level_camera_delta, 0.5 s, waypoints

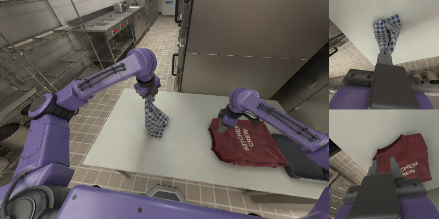R 295 497 296, 0 100 0, 46 0 89, 36. L -65 372 381, 3 98 22, -73 17 -66, 2. Base. Head 8 50. Camera 691, 0 77 64, 100 0 0

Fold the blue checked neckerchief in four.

R500500500 L455543468492499502498 B500500500
